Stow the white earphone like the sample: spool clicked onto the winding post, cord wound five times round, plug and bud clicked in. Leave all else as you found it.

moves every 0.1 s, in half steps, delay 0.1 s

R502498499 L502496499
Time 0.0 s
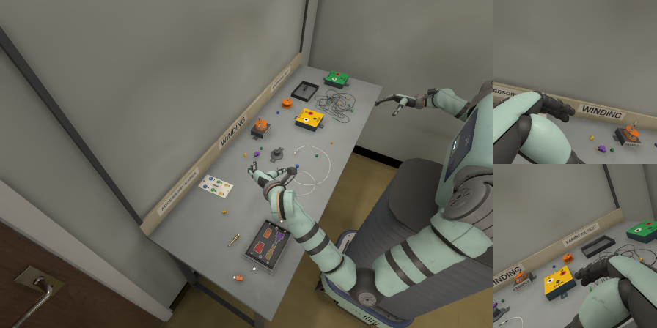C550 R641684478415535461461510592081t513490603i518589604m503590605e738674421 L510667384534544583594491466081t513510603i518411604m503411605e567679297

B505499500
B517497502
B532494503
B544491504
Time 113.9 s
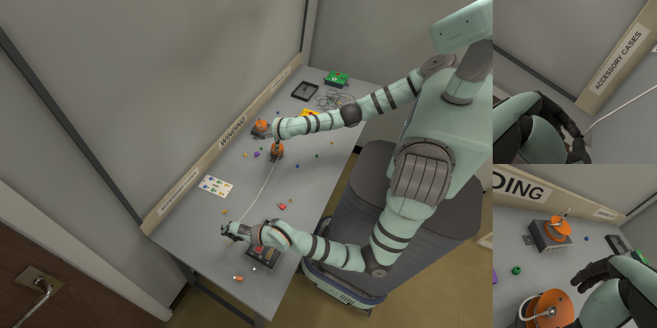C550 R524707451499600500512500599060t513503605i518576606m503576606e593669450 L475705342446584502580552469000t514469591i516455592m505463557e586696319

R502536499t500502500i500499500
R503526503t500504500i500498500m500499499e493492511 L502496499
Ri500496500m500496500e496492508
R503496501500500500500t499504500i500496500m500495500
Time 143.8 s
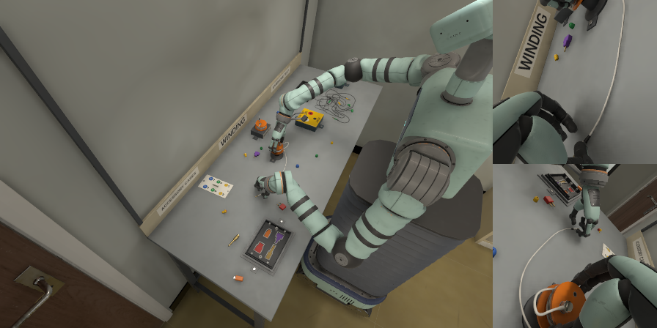C550 R524713451500600501441501419047t513509605i518568606m504568606e602648494 L504725398477596488547500412007t514474590i515446591m506463563e567694324

L502502499
L502510499
L502512499
L502510499
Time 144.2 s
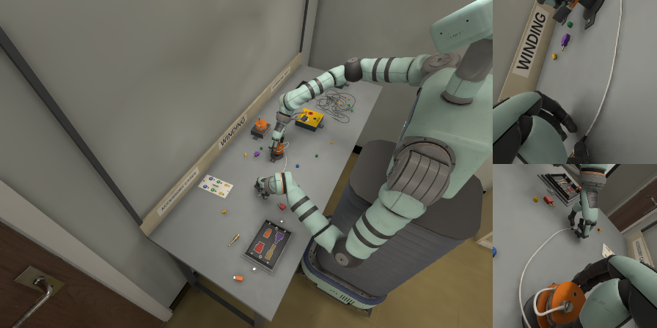C550 R524713451500600501441501419047t513509605i518568606m504568606e602648494 L504727398477596488547500412007t514474590i515446591m506463563e567694324

L503506501
hold
R502498499 L502502499i500499502
Lt501496501i500503502
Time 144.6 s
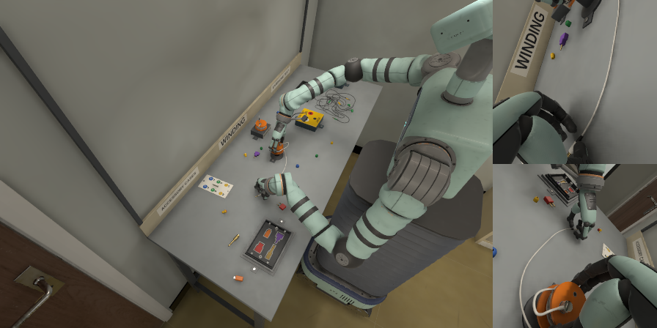C550 R525713451500600501441501419047t513509605i518568606m504568606e602648494 L504728398477597488547500412007t514474590i515447590m506463563e568694324

hold
Li500504501
Lt500497500i500504501
Li500504501
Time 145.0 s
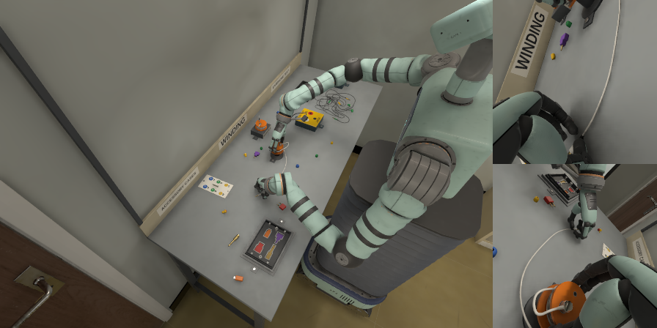C550 R525713451500600501441501419047t513509605i518568606m504568606e602648494 L504728398477597488547501412001t515471590i515450591m506463563e567694324

Lt500498500i500504501
Lt500497500i500504501
Li500504501
Lt500501500i500500501
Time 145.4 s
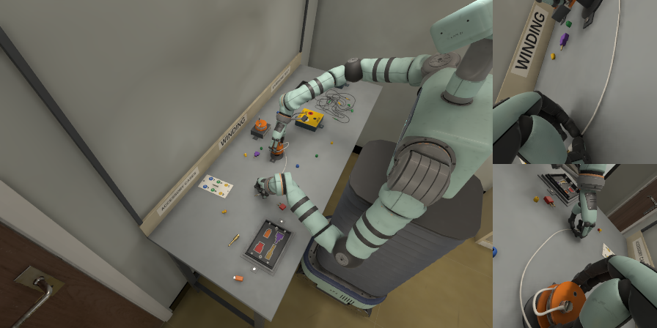C550 R525713451500600501441501419047t513509605i518568606m504568606e602648494 L504728398477597488547501412000t514468590i516455591m506463563e567694324

Lt500499499i500501499m500500499
Lt501497498i501503498m500500497
hold
Lm500500497
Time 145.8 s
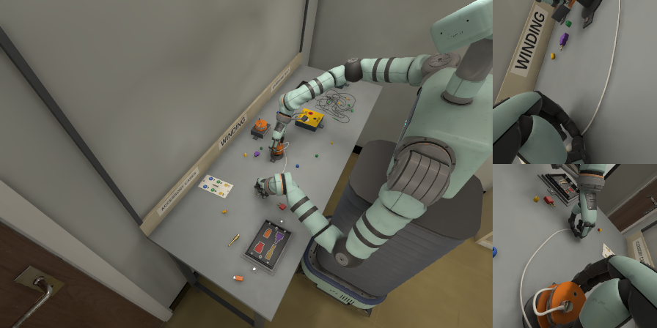C550 R525713451500600501441501419047t513509605i518568606m504568606e602648494 L504728398477597488547501412000t514468590i516455590m506463561e567694324

Lm500500497
hold
Lm500500497
hold
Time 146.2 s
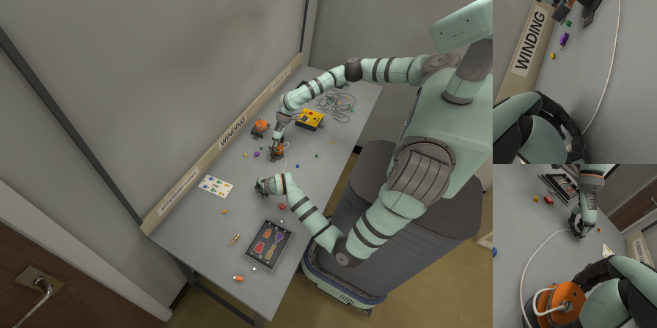C550 R525713451500600501441501419047t513509605i518568606m504568606e602648494 L504728398477597488547501412000t515468589i516455590m506463558e567694324

hold
Lm500500498
hold
hold
Lm500500498
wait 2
L504494499
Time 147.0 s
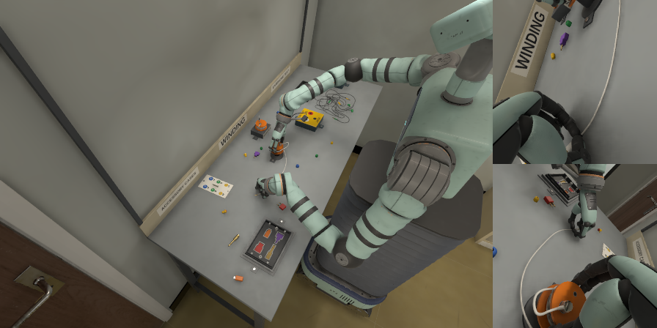C550 R525713451500600501441501419047t513509605i518568606m504568606e602648494 L504728398477597488547501412000t515468589i516455590m506463554e567694324

L504486499t500497499m500499499
L502478499
L502476499t500499500i500502500m500500501
L502476499i500501500m500501502
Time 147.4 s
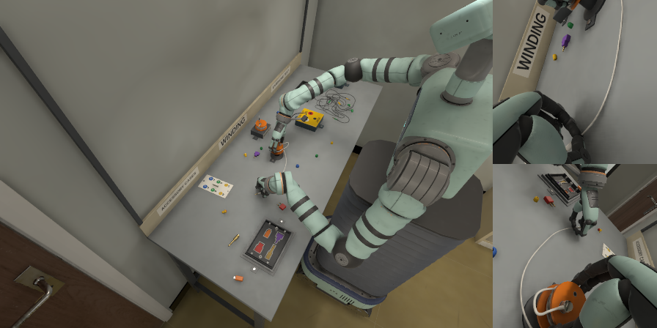C550 R524713451500600501441501419047t513509605i518568606m504568606e602648494 L504726398477597488547500412000t515467589i516455591m506462553e567694324

L500478500m500501503e498500507
L500486500i500502499e499502509
Lm500500502
hold
